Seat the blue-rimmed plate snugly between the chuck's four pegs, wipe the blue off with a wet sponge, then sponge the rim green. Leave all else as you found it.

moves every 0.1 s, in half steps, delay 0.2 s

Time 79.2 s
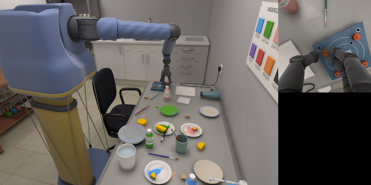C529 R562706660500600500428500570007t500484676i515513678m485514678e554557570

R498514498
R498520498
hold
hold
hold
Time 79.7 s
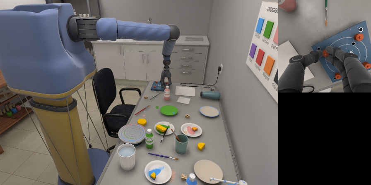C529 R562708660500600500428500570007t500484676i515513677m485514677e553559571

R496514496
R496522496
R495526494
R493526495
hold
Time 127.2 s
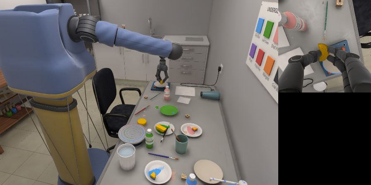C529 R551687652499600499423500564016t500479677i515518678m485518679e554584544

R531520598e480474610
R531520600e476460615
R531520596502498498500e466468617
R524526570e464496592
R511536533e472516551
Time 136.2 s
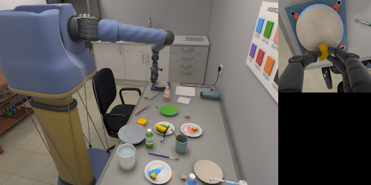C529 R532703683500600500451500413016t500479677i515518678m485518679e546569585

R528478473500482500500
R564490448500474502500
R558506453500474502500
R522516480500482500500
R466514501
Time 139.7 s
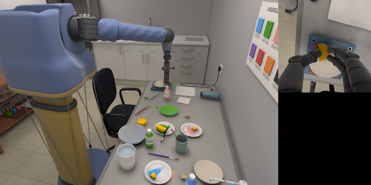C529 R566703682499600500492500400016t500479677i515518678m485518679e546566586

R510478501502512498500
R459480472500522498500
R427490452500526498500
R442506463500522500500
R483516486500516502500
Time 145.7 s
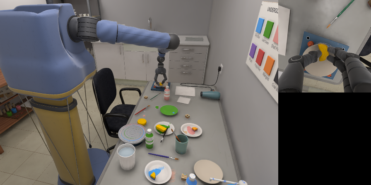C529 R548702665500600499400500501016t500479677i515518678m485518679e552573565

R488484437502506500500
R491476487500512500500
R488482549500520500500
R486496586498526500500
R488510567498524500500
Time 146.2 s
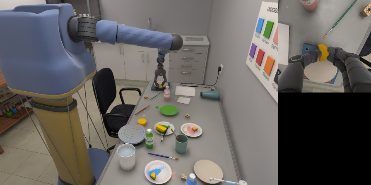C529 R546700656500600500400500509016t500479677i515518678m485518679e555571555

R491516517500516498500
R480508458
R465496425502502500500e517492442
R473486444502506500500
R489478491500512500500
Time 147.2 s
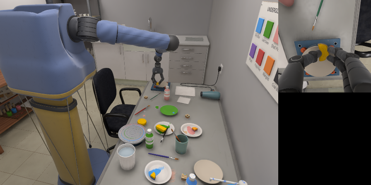C529 R541701668500600500408500539016t500479677i515518678m485518679e552575566

R446498441502504500500
R458484454500506498500
R485478491500510500500
R516484545500520500500e489498539
R533496577498528500500
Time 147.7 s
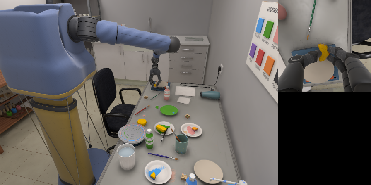C529 R533701660501600500412500547016t500479677i515518678m485518679e553577561

R523508558498524500500
R503516516500514500500
R466508475502508500500
R434494458
R447484467
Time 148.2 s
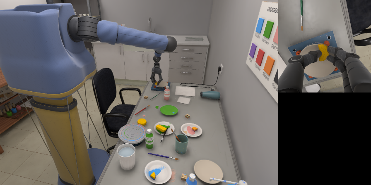C529 R538703671500600499422500562016t500479677i515518678m485518679e549578571

R481474490
R514448501
R536428499
R562430494
R584442492e513454493
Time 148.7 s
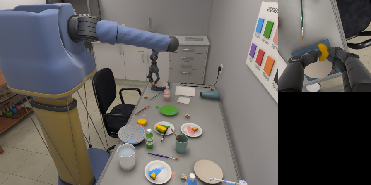C529 R532695666500600500422500563016t500479677i515518678m485518679e551577565

R594452492e512448499
R596452493e510458497
R596454493
R596454491500500498500
R592454494e503470508
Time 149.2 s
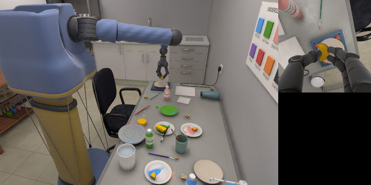C529 R556681665499600500422499563016t500479677i515518678m485518679e555564561

R594454492e501462514
R594452494e500456518
R588456492e498452524
R554472495e496468520
R516486499
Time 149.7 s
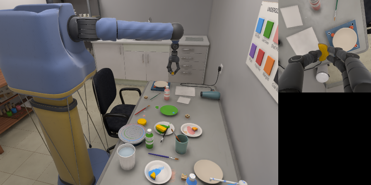C529 R582670663499600500422499563016t500479677i515518678m485518679e557555561

R496496498
hold
hold
hold
hold
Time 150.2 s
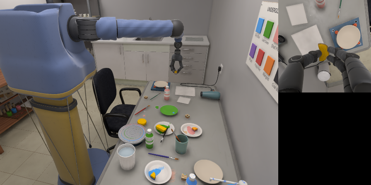C529 R587667663500600500422500563016t500479677i515518678m485518679e557550563

hold
R496496500
hold
hold
hold
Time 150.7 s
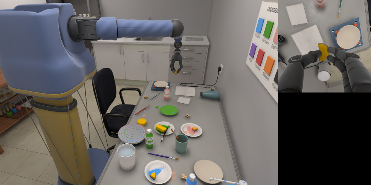C529 R587667663500600500422500563016t500479677i515518678m485518679e557550563

R498502454
R498508410
R500510386
R498510390
R498512394
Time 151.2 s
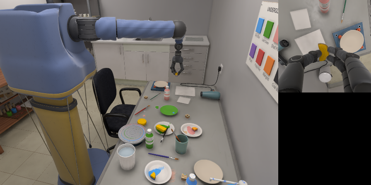C529 R587669651501600500422500563016t500479677i515518678m485518679e559550553

R499512396
R499510396500502502500
R498510392
R498510392
R498510392
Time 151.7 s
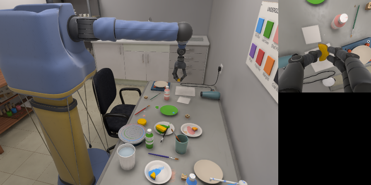C529 R588673623500600500423500563016t500479677i515518678m485518679e562550526

R498512394
R499512396
R498512394498502500500
R499512396
R499514396
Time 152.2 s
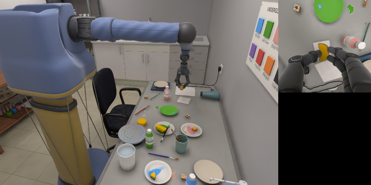C529 R588677594500600500423500564016t500479677i515518678m485518679e559547500

R498514394e477488426
R498514394
R498514394
R498512394500502500500
R498514394
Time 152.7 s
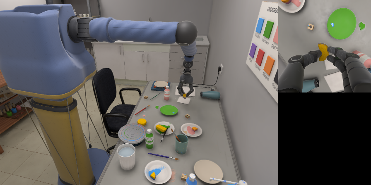C529 R589682565500600499423501564016t500479677i515518678m485518679e554543479

R499514396
R499514396
R499514396e466508433
R499516396
R498520386502502500500
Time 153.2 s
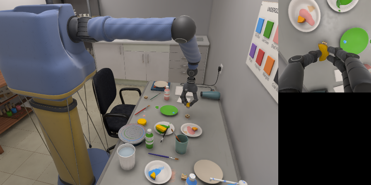C529 R590687537500600499424501565016t500479677i515518678m485518679e547535462

R497520382
R497516396e474488462
R499516396e477492468
R499518398e477492470
R499518396e480492474
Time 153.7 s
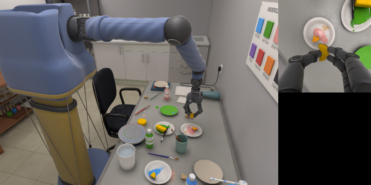C529 R590692508500600500424500565016t500479677i515518678m485518679e537533447

R498518394e482494478
R501516396500502500500e486496483
R499518398e486502483
R499518400e491502489
R499520398e491508489
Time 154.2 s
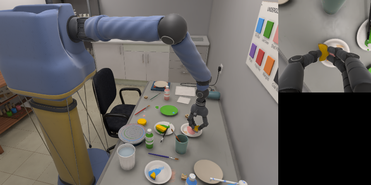C529 R591698480500600500425500566016t500479677i515518678m485518679e530530438

R498524406
R498538434
R499548470
R499544492
R498528500
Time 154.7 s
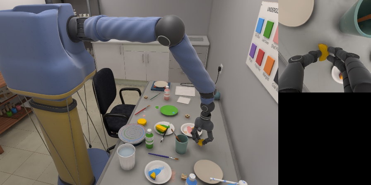C529 R592707457500600501425499566016t500479677i515518678m485518679e527531434

R498512502
hold
hold
hold
hold
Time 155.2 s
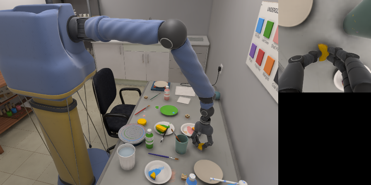C529 R592713456500600500425500566016t500479677i515518678m485518679e530535437

hold
R500500504
hold
hold
hold
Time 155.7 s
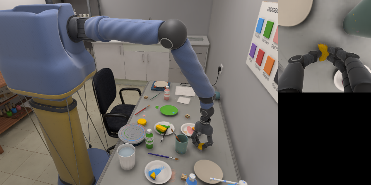C529 R592714457500600500425500566016t500479677i515518678m485518679e531535437

Rt500502499i500499500m500499499
Rt500496500i500505500m500505500
Rt500488500i500513500m500514500
Rt500485499i500516499m500516499
Rt500487499i500514499
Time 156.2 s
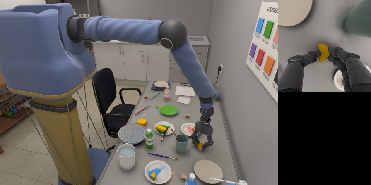C529 R592714457500600500425500566022t500476677i515521679m485521679e531535438

Rt500494500i500507500
Rt500498500m500503500
hold
hold
hold
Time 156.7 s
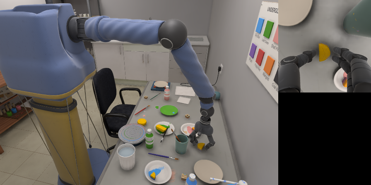C529 R592714457500600500425500566050t500463677i515536678m485535678e531535438

hold
hold
R498496500
R498494500
hold
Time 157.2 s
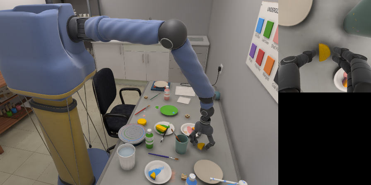C529 R592714457500600500425500566050t500463677i515536678m485535678e531535438

hold
hold
R496474502
R496446502e484482483
R487424509e471468470
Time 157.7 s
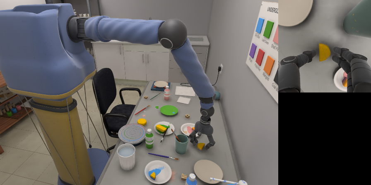C529 R592713457500600500425500566050t500463677i515536678m485535678e531535437

R474412518500498500500
R462406526500492500500
R457408530500486500500e468448477
R453426534500476502500e477458486
R451448537500466502500e488466497
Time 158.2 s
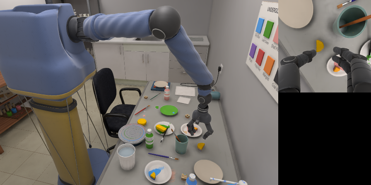C529 R586691460501600500422501563050t500463677i515536678m485535678e521522428

R453468536500462502500e496472504
R457480532500462502500e501480506
R460488528500462502500
R460492528502462502500
R462494528502462500500
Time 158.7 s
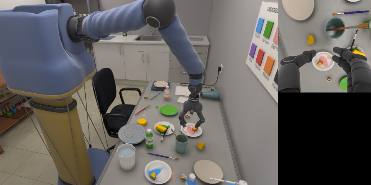C529 R574681469500600499406501535050t500463677i515536678m485535678e515511426

R462494528500462500500
R462496526500464500500e509496509
R462498526500464500500e507500505
R464498525500462500500
R462498528500462502500
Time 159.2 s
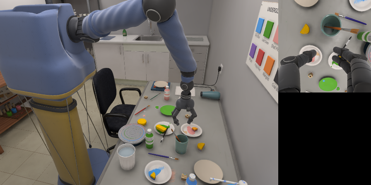C529 R564680475501600500400501501050t500463677i515536678m485535678e516506427

R464498525500464502500
R464498525502462500500
R462498526502462500500e509500509
R460500528500462500500e511504509
R460504528500464500500
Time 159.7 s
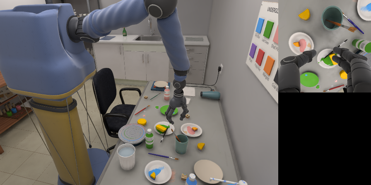C529 R554680482500600500406500465050t500463677i515536678m485535678e517504430

R459508530500462500500
R455514532500464502500
R451524535500464502500e530522523
R447546537500472500500e541542528
R445566537500482500500e552556538
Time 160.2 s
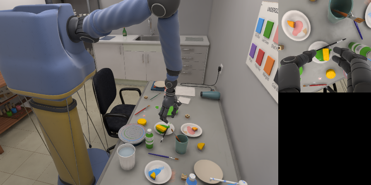C529 R543683490500600500424500435050t500463677i515536678m485535678e521504434

R460568528500492500500e550558540
R475558516
R489532507
hold
hold
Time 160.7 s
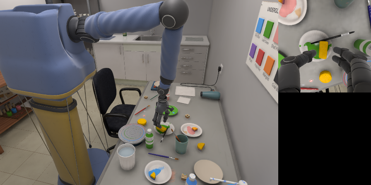C529 R533700497500600500432500426050t500463677i515536678m485535678e532516442

R496496500
hold
R498498500500498500500
hold
hold
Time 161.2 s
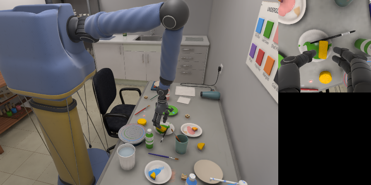C529 R533700497500600500432500426050t500463677i515536678m485535678e533517443

R501510506500502500500
R503524510500504500500
R503528510
R501524506
R498522502
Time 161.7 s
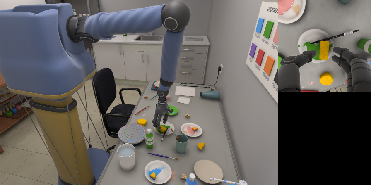C529 R533704498500600500432500427050t500463677i515536678m485535678e535519446

R498520500
R498520500
R498520498e511520511
R498512500
hold
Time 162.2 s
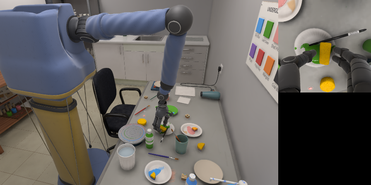C529 R533710498500600500432500427050t500463677i515536678m485535678e539523451

hold
hold
Rt500509500i500491500m500492500
Rt500512500i500488500m500489500
Rt500512500i500488500m500489500
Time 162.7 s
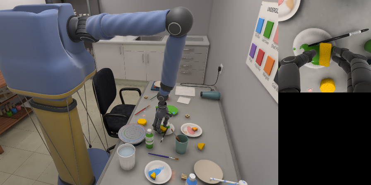C529 R533711498500600500432500427050t500463677i515535678m485535678e539525451

Rt500513500i500487500m500489500
Rt500512500i500488500m500488500
Rt500506498i500495498m500496499
Rt500518492i500485494m500486495
Rt500527487i500478491m500479492
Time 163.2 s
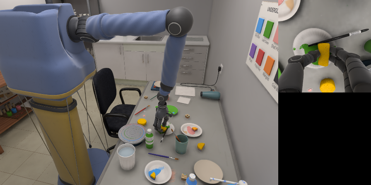C529 R533711498500600500432500427020t500478678i515520679m485521679e539525451

Rt500528487i500477491m500478491
hold
Rt500520491m500484494
Rt500518491i500484493m500485494
Rt500517492i500484494
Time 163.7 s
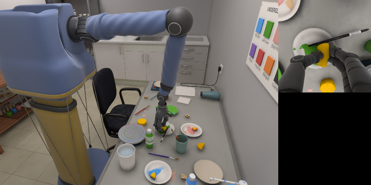C529 R533711498500600500432500427003t500489674i515514677m485515676e539525451

Rt500516492i500485494m500486494
Rt500515493i500485494m500487495
Rt500514494i500486495
R498492500t500513494i500487495m500488496
R498480500m500489496
